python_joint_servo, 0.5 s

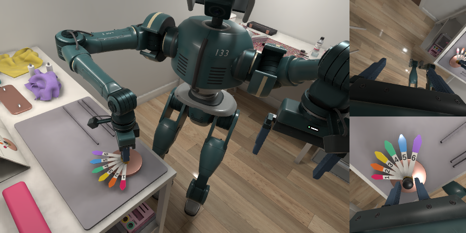R joints 92 34 -98 106 -90 83 -64, 430 -108 66, 0 0 -100, -70 -72 0, 36. L joints 142 48 -124 87 122 -99 32, 454 305 322, 0 0 -100, 0 -100 0, 110. Torso joints 329. Base. Camera 840 193 664, -72 -26 -65, -43 90 12
right.servo_j([1.608, 0.590, -1.713, 1.844, -1.571, 1.442, -1.118])
right.gripper.move(0.036)
left.servo_j([2.475, 0.832, -2.163, 1.522, 2.129, -1.735, 0.559])
left.gripper.move(0.110)
torso.move(0.329)
base.move(0.000, 0.000, 0.000)

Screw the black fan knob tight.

right.servo_j([1.594, 0.590, -1.711, 1.844, -1.585, 1.439, -2.180])
left.servo_j([2.471, 0.837, -2.166, 1.534, 2.125, -1.725, 0.563])
torso.move(0.334)
